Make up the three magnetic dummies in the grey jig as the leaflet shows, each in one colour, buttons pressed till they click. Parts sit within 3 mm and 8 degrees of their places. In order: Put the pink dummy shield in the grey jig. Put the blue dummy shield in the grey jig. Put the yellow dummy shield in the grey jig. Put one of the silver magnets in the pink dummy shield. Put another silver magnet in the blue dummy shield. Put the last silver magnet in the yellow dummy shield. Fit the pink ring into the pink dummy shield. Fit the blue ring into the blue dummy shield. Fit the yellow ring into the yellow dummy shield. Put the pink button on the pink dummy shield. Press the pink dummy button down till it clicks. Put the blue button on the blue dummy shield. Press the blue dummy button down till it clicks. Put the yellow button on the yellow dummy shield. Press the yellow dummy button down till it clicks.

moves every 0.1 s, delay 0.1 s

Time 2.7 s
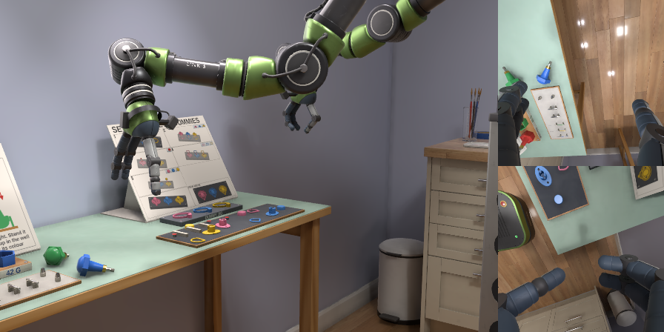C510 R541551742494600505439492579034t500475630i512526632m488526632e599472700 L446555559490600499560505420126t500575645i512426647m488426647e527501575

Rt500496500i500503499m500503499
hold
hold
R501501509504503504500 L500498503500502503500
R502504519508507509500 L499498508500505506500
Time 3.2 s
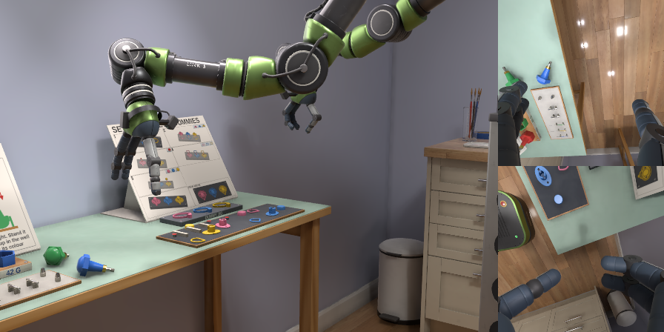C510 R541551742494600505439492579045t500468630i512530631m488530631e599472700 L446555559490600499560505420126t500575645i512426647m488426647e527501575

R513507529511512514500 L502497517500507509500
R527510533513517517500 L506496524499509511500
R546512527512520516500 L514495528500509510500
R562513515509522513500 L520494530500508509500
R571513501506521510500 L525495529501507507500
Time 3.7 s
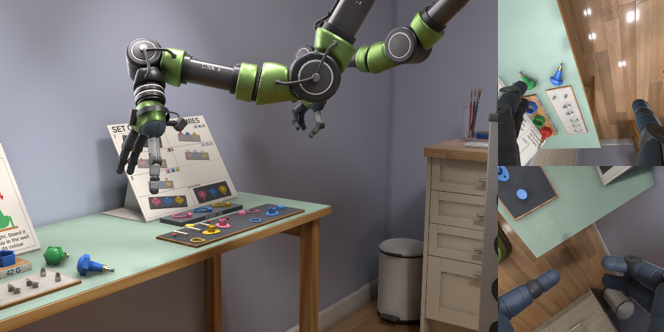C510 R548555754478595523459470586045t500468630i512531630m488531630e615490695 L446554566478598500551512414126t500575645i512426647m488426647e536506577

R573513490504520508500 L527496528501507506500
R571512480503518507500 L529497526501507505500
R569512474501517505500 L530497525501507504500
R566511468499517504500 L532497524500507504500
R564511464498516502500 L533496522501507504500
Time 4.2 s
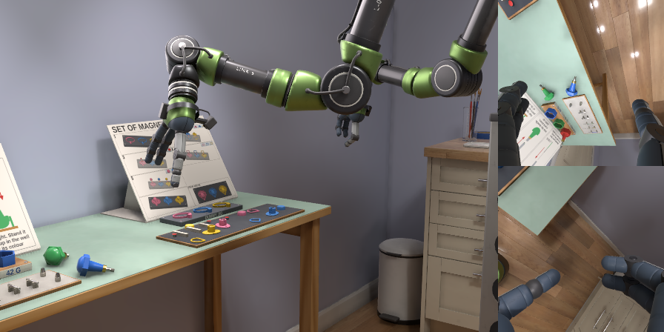C510 R579561750475590536491461592045t500468630i512531630m488531630e642510676 L458553579470595504540517410126t500575645i512426647m488426647e552512580

R561511459496515501500 L535496520501507503500
R558510454495513500500 L536496518501507502500
R555509450493512499500 L536496516501506502500
R552509448492512498500 L536497514501506501500
R547508447491511498500 L536497512501505500500
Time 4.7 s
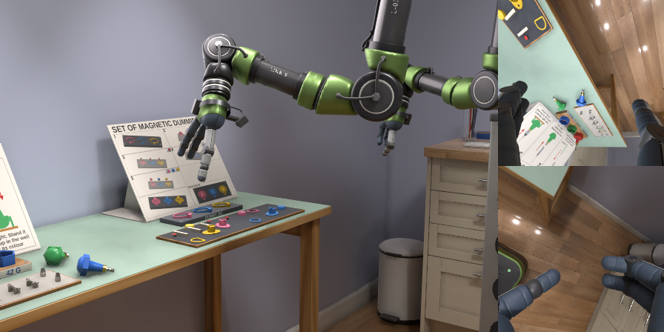C510 R606566732482592535512467593045t500468630i512531630m488531630e659516653 L473551588466594508529519406126t500575645i512426647m488426647e568516579

R542507449491510497500 L535497510500505500500
R533505456492508498500 L529497507500504500500
R524504466493506498500 L522498505500503500500
R514503479 L513499503
R507501490
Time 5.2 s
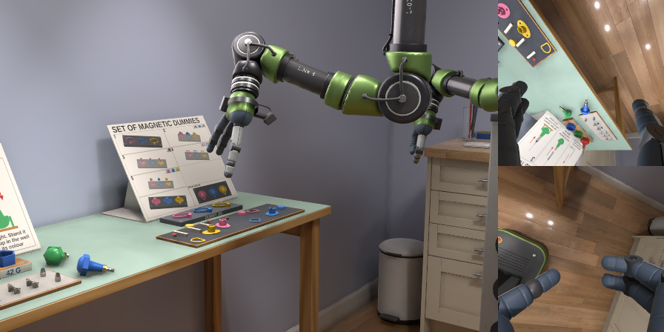C510 R623569711489596526525478594045t500468630i512531630m488531630e667515634 L487550592466593511522520405126t500575645i512426647m488426647e580516575

L502500500
hold
hold
hold
R501500499
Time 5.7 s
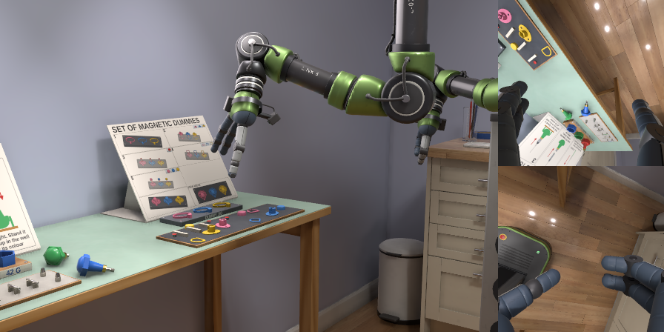C510 R625569708490597524526479594045t500468630i512531630m488531630e668514632 L488550593466593511522520404126t500575645i512426647m488426647e582516575

hold
R502500498 L500500498
hold
L500500499
L500500500500501500500
L501499500
hold
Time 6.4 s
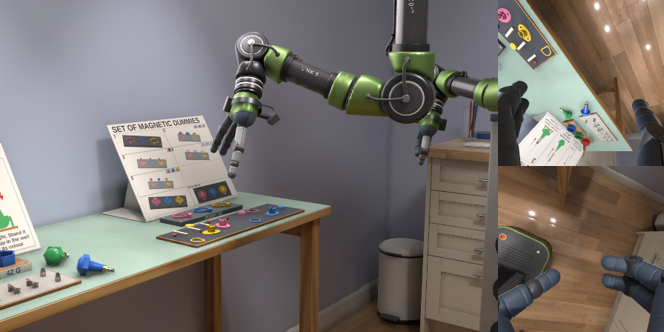C510 R625569708490597524526479594045t500468630i512531630m488531630e668514631 L488550592466593511522520404126t500575645i512426647m488426647e582516575

L501499499 B501501502
B505504509
B512508521
B520514533
B526519544
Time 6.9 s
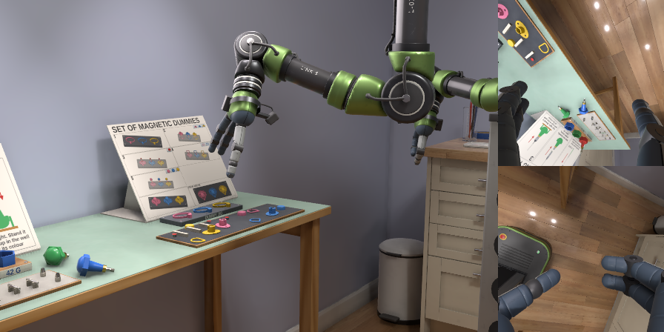C510 R620569708489596524523479595045t500468630i512531630m488531630e664514633 L487549589465593510524520405126t500575645i512426647m488426647e579516574

B531523554
B536527563
B539530569
B541532574
B542533577
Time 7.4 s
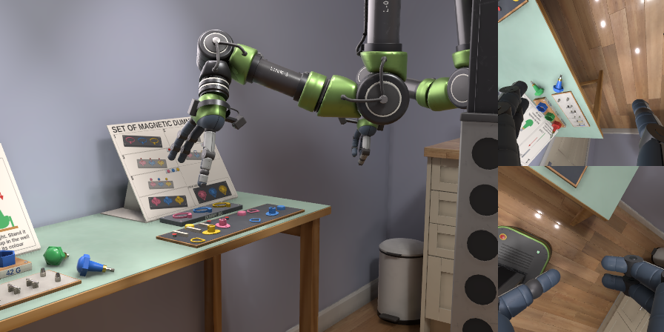C510 R575569707484597521502479598045t500468630i512531630m488531630e634514642 L469550562464593503544519412126t500575645i512426647m488426647e564516567

B543534577
B542533575
B540531572
R501499499500500500500 B537528566
B533525558
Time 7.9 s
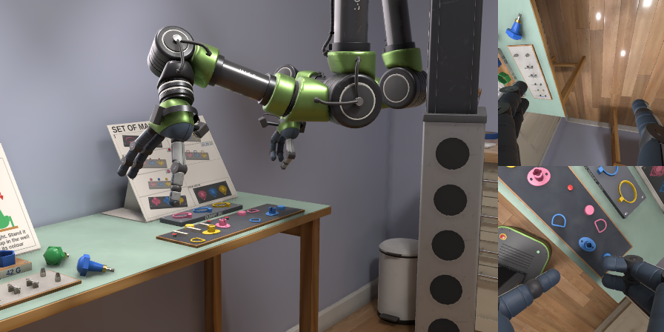C510 R517569689479597516475479594045t500468630i512531630m488531630e593514644 L457550520465593493567519428126t500575645i512426647m488426647e547516552

B528521549
B522516539
B515511528
R503500502 B509506516
hold
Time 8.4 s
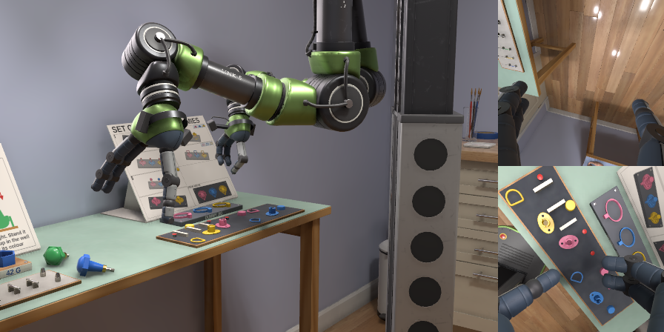C510 R486569670477597512459479589045t500468630i512531630m488531630e569514639 L456550493467593487578520441126t500575645i512426647m488426647e539516541

hold
hold
hold
hold
hold
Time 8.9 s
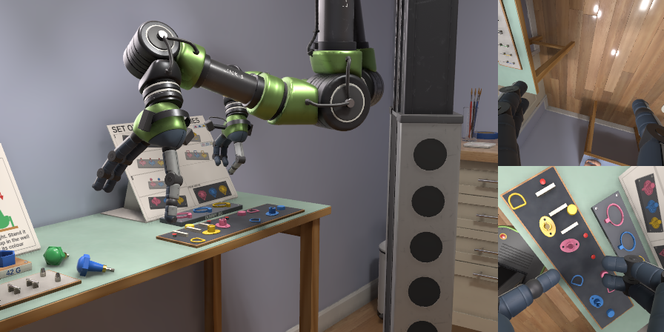C510 R485569670477597511458479588045t500468630i512531630m488531630e567514639 L457550492467593487579520441126t500575645i512426647m488426647e539516540

hold
hold
hold
R501505500499500499500t500504500i500497500m500497500
R501511500499500497500t500505500i500495500m500495500
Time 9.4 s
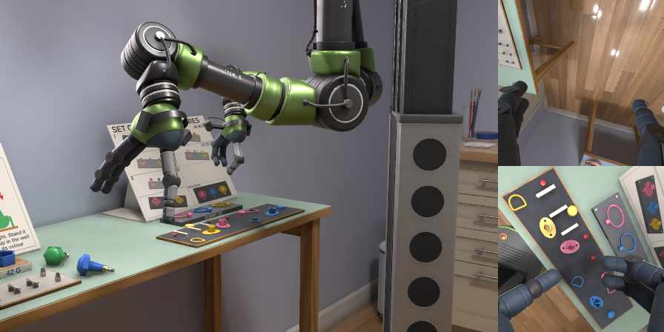C510 R485569669477597511458479588045t500468630i512531630m488531630e567514639 L456550492467593487579519441126t500575645i512426647m488426647e538516540

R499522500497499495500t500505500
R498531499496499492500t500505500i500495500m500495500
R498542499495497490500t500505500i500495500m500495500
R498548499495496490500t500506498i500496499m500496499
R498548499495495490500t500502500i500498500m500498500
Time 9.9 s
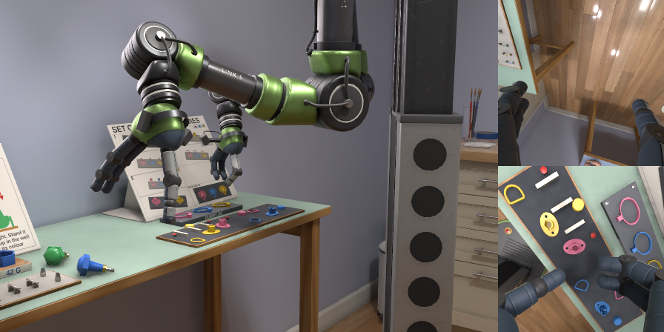C510 R484580669486599507455487588032t500475630i512524630m488524630e561515642 L456550492467593487579520441126t500575645i512426647m488426647e538516540

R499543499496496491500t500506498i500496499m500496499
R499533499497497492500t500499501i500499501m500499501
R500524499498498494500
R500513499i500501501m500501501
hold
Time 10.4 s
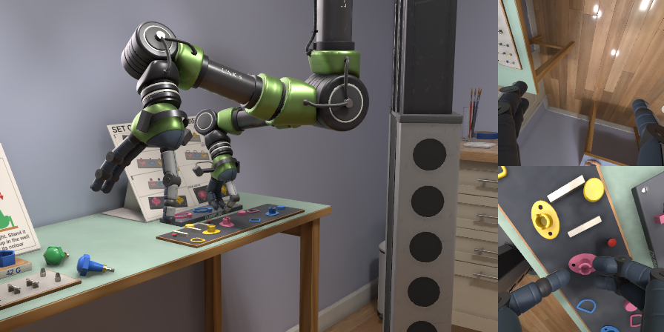C510 R483598668499600500449499586026t500478629i512521631m488521631e550516648 L456550492467593487579519441126t500575645i512426647m488426647e539516540

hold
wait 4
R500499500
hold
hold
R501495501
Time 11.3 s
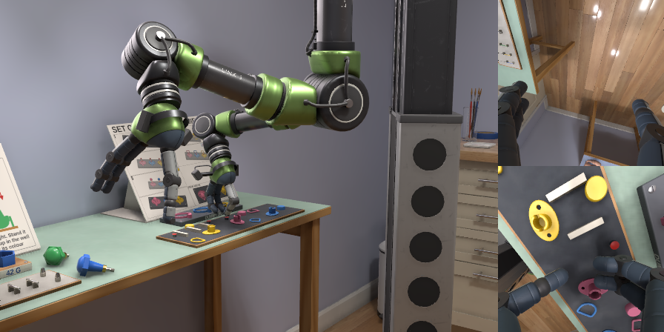C510 R483599668500600500449500586027t500477630i512522631m488522631e549516649 L456550492467593487579519441126t500575645i512426647m488426647e539516540

R503490503
R510488510500501501500
R518489517
R524495522500502501500
R524502524501502501500
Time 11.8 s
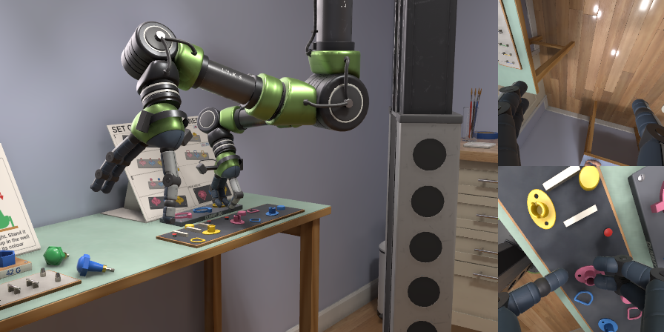C510 R487595672499600500450499586027t500477630i512522631m488522631e551516647 L456550492467593487579519441126t500575645i512426647m488426647e539516540

R519510518500501500500
R511513511500501499500
R504510505
R501505501500500499500
hold
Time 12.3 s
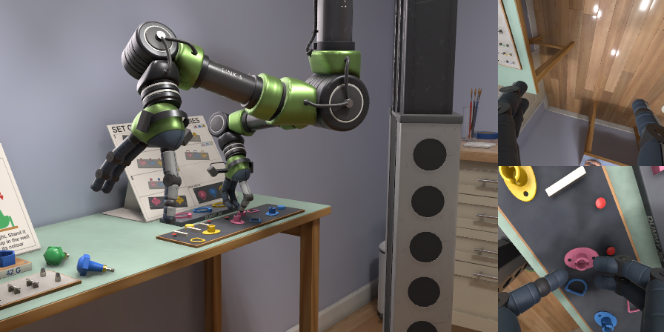C510 R493599678499600500451500587027t500477630i512522631m488522631e552516647 L456550492467593487579519441126t500575645i512426647m488426647e539516540

hold
hold
R502503500
R501508500500501500500
R501513500
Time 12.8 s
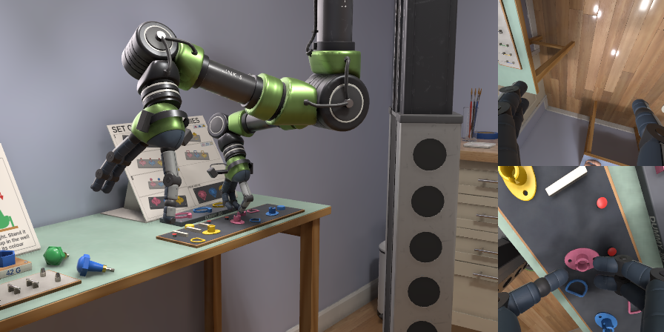C510 R493600678500600500451500587027t500477630i512522631m488522631e551516647 L456550492467593487579520441126t500575645i512426647m488426647e539516540

R501515500
R501513500
R501510500
hold
R501502500
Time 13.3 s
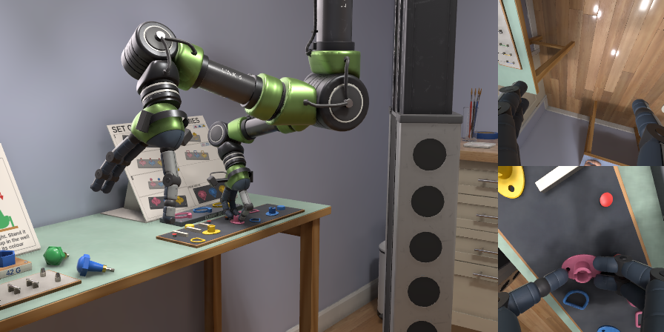C510 R493606678500600500452500588027t500477630i512522631m488522631e550516648 L456550492467593487579519441126t500575645i512426647m488426647e539516540

hold
hold
Rt500505500i500495500m500495500
hold
Rt500505500i500495500m500495500
Rt500505500i500495500m500495500
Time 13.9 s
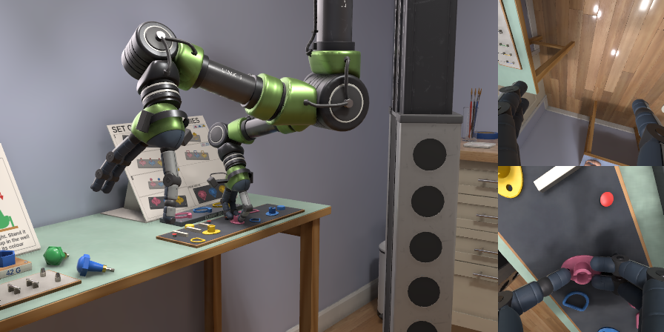C510 R493606678500600500452500588020t500481630i512518631m488518631e549516648 L456550492467593487579519441126t500575645i512426647m488426647e539516540

Rt500505500i500495500m500495500
Rt500505500i500495500m500495500
Rt500501500i500495500m500499500
Rt500502499i500499499m500498499
Rt500504497i500498498m500497498
hold
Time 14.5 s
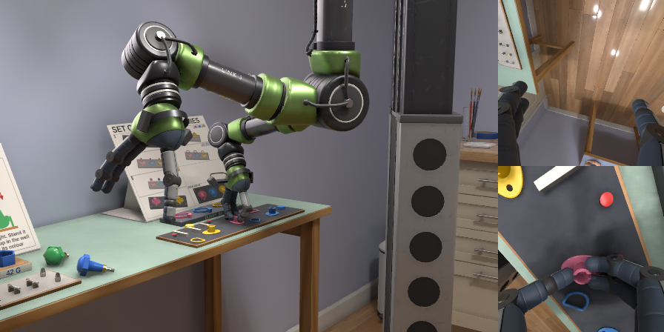C510 R493606678500600500452500588012t500484630i512513632m488514631e550516648 L456550492467593487579519441126t500575645i512426647m488426647e539516540

Rt500503498m500498499
hold
hold
R501494500
R500487500500501500500m500497498
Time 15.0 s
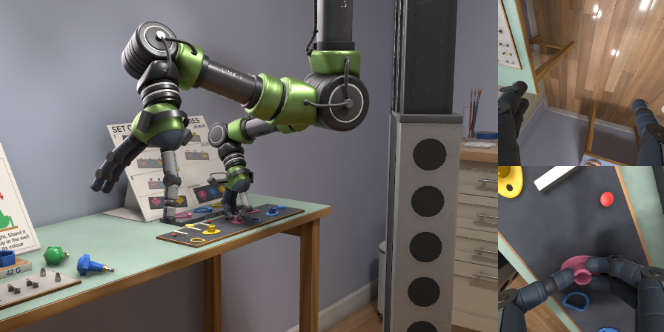C510 R493606678500600500452500588011t500485629i512514631m488514631e550516648 L456550492467593487579519441126t500575645i512426647m488426647e539516540

R497477501500504500500
R491471503500509500500
R479474507500518500500
R468482510500527500500
R460491513500533500500
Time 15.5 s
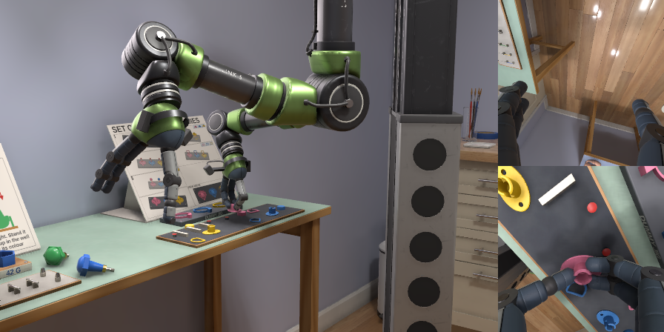C510 R490597679500600500461500592011t500485629i512514631m488514631e550516648 L456550492467593487579520441126t500575645i512426647m488426647e539516540

R459496513500536500500t500503498
R459498513500538500500
R459499513500538501500
R459499512500538501500i500497499m500496498
R459500512500536501500t500503499
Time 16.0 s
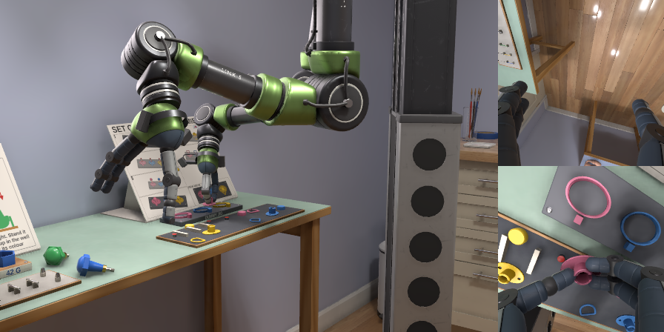C510 R471595685501600500515500599011t500486629i512514631m488514631e541516654 L456550492467593487579519441126t500575645i512426647m488426647e539516540

R461503512500531501500
R465508511500525501500
R477513507500517501500
R488515504500510501500
R496511501
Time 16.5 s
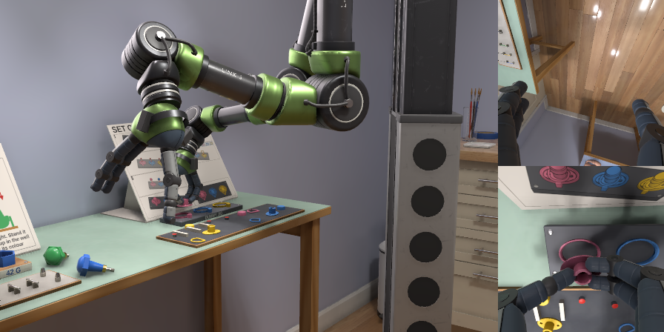C510 R455597690501600500556500583011t500485629i512513631m488514631e533514659 L456550492467593487579519441126t500575645i512426647m488426647e539516540

R500505500
hold
hold
hold
R501504500
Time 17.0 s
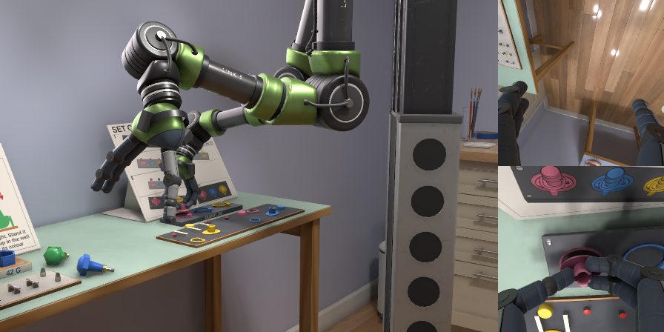C510 R453600690500600500559500581011t500485629i512513631m488514631e531514660 L456550492467593487579520441126t500575645i512426647m488426647e539516540

R501509500
R501511500
R500509500
R501506500
hold
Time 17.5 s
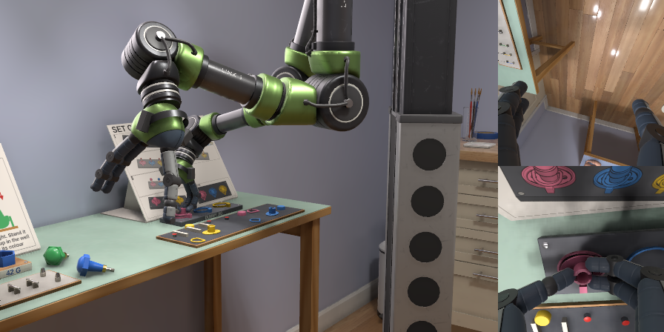C510 R453604690500600500559500581011t500485629i512513631m488514631e530513661 L456550492467593487579519441126t500575645i512426647m488426647e539516540

hold
hold
hold
Rt500502499m500497498
Rt500501500i500499500m500499500
Rt500499500i500501500m500501500
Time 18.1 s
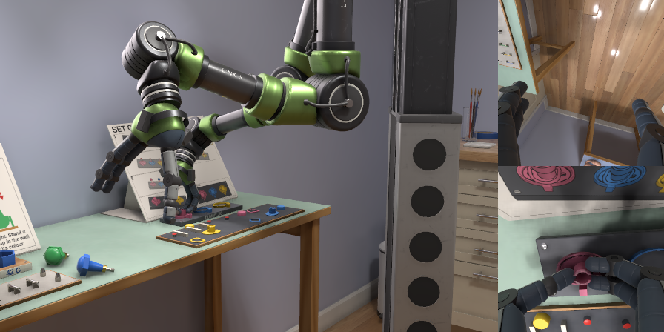C510 R454605690500600500559500581011t500485629i512513631m488514631e530513661 L456550492467593487579519441126t500575645i512426647m488426647e539516540

Rt500498500i500503500m500502500
Rt500497500i500504500m500504500
Rt500496500i500505500m500505500
Rt500494500i500507500m500506500
Ri500505500
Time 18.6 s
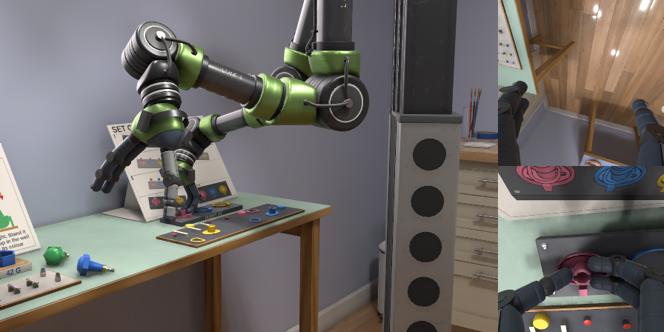C510 R454605690500600500559500581018t500482630i512517631m488517631e530513661 L456550492467593487579519441126t500575645i512426647m488426647e539516540

R500499500
hold
R500498500
R501493500
R503485500
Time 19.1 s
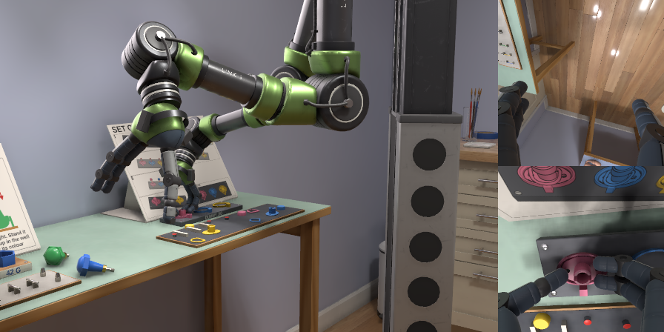C510 R453604690500600500559500581027t500477629i512522631m488522631e530513661 L456550492467593487579519441126t500575645i512426647m488426647e539516540

R512476502500499500500
R523472504500498500500
R541478507500496500500
R555488510500494500500
R565496511500492499500
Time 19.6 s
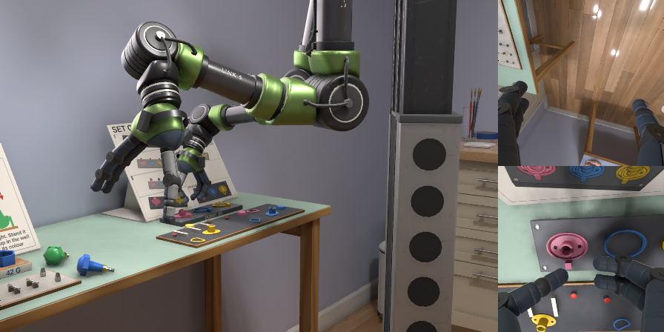C510 R463595692499600500557500582027t500477629i512522631m488522631e537515657 L456550492467593487579519441126t500575645i512426647m488426647e539516540

R567499512500491499500
R568500512500491499500
R568500512500490499500
R568500512500490499500
R567501512500491499500
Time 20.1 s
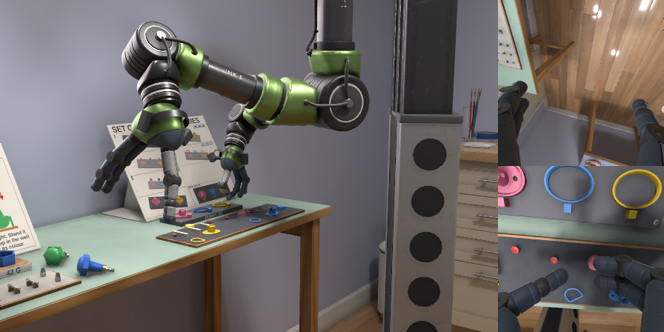C510 R492594697500600500545501589027t500477629i512522631m488522631e550516648 L456550492467593487579519441126t500575645i512426647m488426647e539516540

R562502511500493499500
R555505510500494499500
R540510507
R524515504501498499500
R511512502
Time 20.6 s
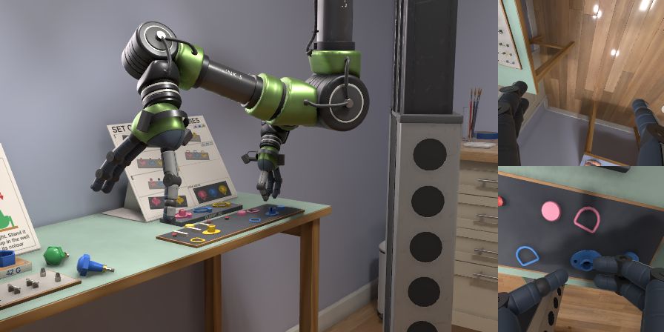C510 R516597701500600499536501593027t500477629i512522631m488522631e552516642 L456550492467593487579520441126t500575645i512426647m488426647e538516540

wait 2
R501500500500500500500
hold
R501501500
R501504500
R501508500
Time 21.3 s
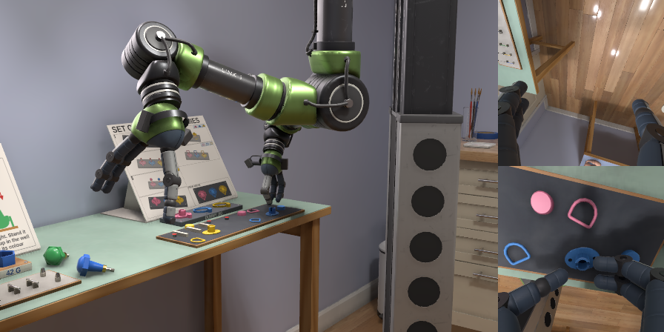C510 R517599702500600500536500593027t500477629i512522631m488522631e552516642 L456550492467593487579519441126t500575645i512426647m488426647e538516540

R501513500500501500500
R501515500
R501514500
R501510499
R501506500
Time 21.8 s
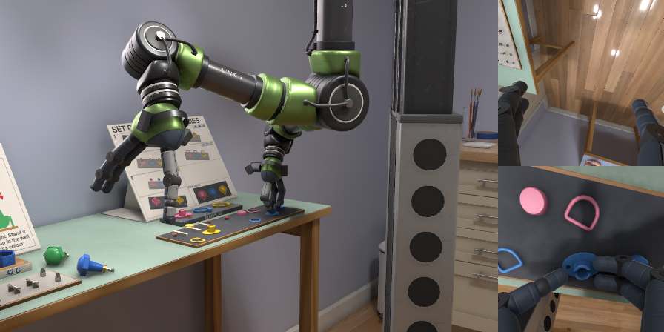C510 R517605702500600500537500593027t500477629i512522631m488522631e551516644 L456550492467593487579519441126t500575645i512426647m488426647e538516540

hold
hold
hold
Rt500504500i500496500m500496500
Rt500505500i500495500m500495500
Rt500505500i500495500m500495500
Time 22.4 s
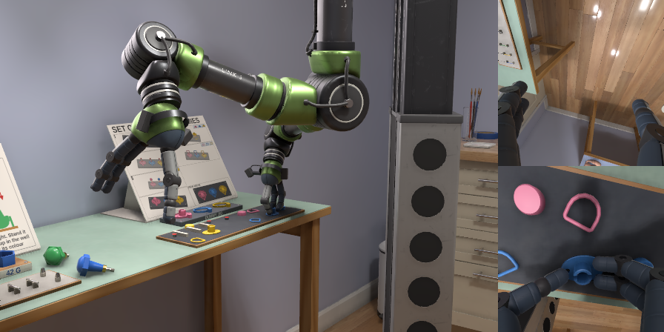C510 R517606702500600500537500593024t500479629i512520631m488520631e551516644 L456550492467593487579519441126t500575645i512426647m488426647e538516540

Rt500505500i500495500m500495500
Rt500505500i500495500m500495500
Rt500505500i500495500m500495500
Rt500503500i500495500m500495500
Rt500501499i500499499m500499499
Rt500503497i500498498m500498498
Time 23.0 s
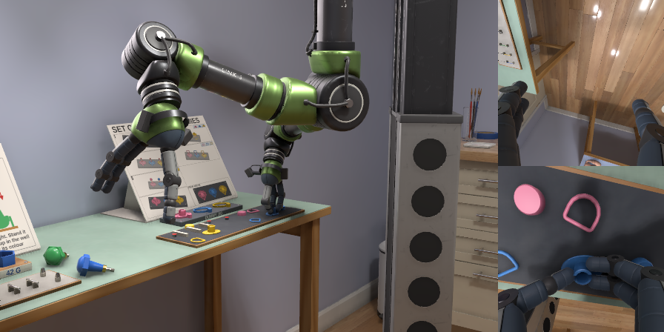C510 R517606702500600500537500593012t500485630i512514632m488514631e551516644 L456550492467593487579519441126t500575645i512426647m488426647e538516540

Rt500505497i500497498m500497498
hold
hold
R500493500i500496498
R499485500
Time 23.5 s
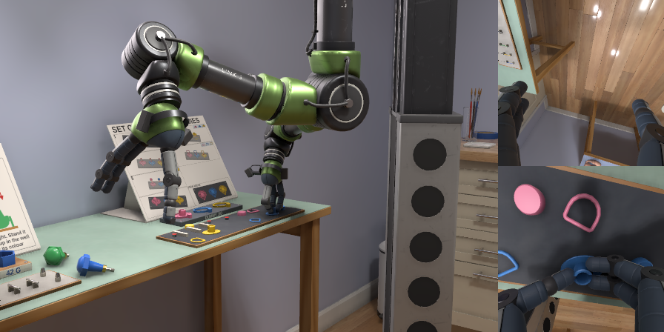C510 R517606702500600500537500593011t500486629i512514631m488514631e551516644 L456550492467593487579519441126t500575645i512426647m488426647e538516540

R493473500500502501500
R483468501500503501500
R465474503500506500500
R448485505500508500500
R437494506500510500500
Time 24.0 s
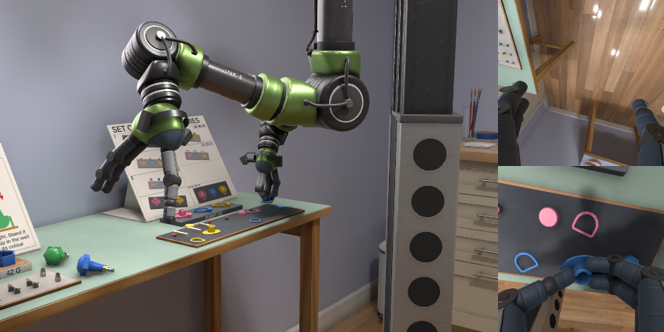C510 R512596702500600500540500592011t500486629i512514631m488514631e552516643 L456550492467593487579519441126t500575645i512426647m488426647e538516540

R433498507499510501500
R432499507499511501500
R432500506500511501500
R437503505500509501500
R446507505500507501500
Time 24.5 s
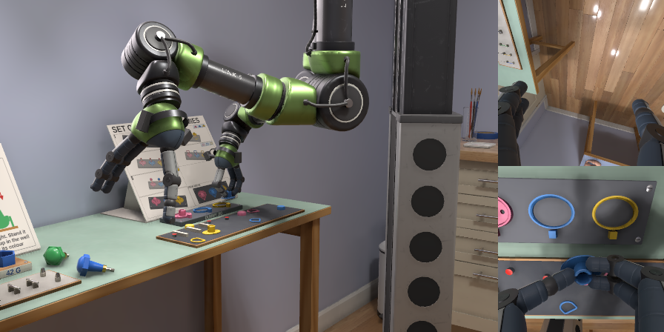C510 R482595705501600500554500584011t500486629i512514631m488514631e544516656 L456550492467593487579519441126t500575645i512426647m488426647e538516540

R463513503500505501500
R480516502
R493513500
R499506500t500503499m500496498
hold
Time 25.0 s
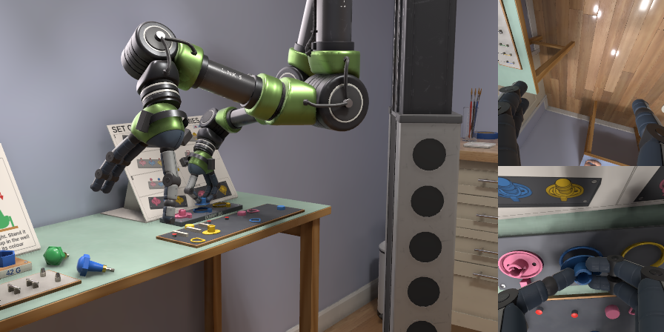C510 R467600707501600500560500580011t500486629i512514631m488514631e534513664 L456550492467593487579519441126t500575645i512426647m488426647e539516540

hold
hold
R501504500
R501509500
R501511500
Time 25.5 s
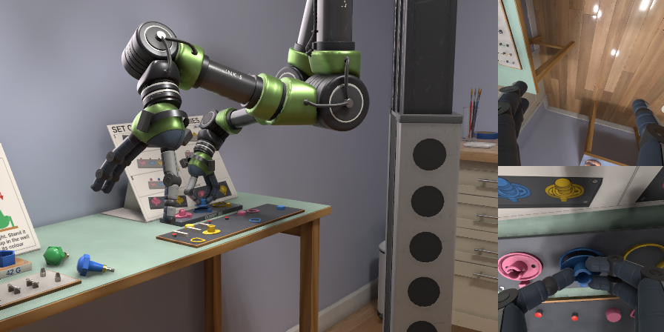C510 R467601707500600500560500580011t500486629i512514631m488514631e534513664 L456550492467593487579519441126t500575645i512426647m488426647e539516540

R501510500
hold
hold
hold
hold
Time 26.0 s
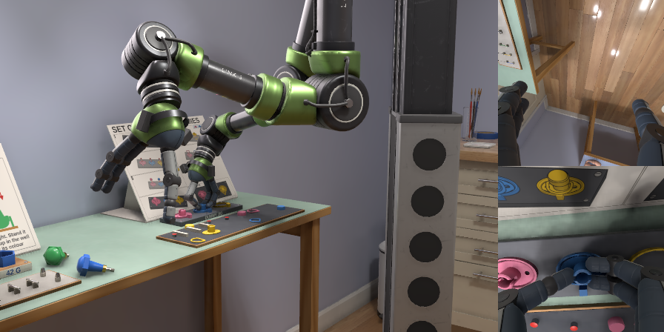C510 R467605707500600500560500580011t500485629i512514631m488514631e533513665 L456550492467593487579519441126t500575645i512426647m488426647e539516540

Rt500502499i500498499m500498499
Rt500501500i500499500m500499500
Rt500498500i500502500m500502500
Rt500497500i500503500m500503500
Rt500496500i500505500m500505500
Rt500493500i500507500m500507500
hold
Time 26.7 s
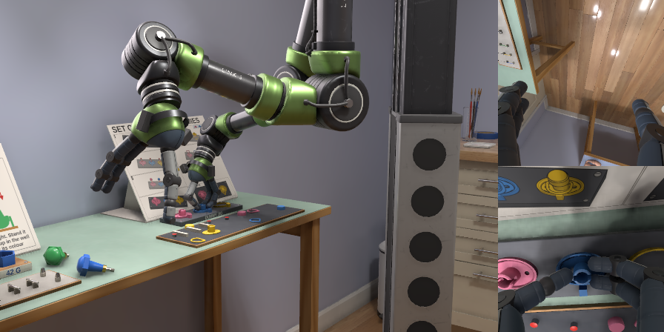C510 R467605707500600500560500580018t500482630i512517631m488517631e533513665 L456550492467593487579519441126t500575645i512426647m488426647e539516540

hold
Rt500499500
Ri500502500
R501497499
R501491499i500501500
R501483496
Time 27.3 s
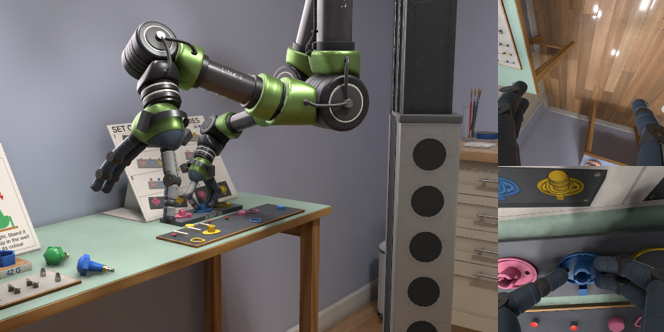C510 R467604707500600500560500580028t500477630i512523631m488522631e533513665 L456550492467593487579519441126t500575645i512426647m488426647e539516540

R502474490500501500500i500499500
R505474477500503500500
R508481461500504500500
R510490447500506500500
R511496440500507501500
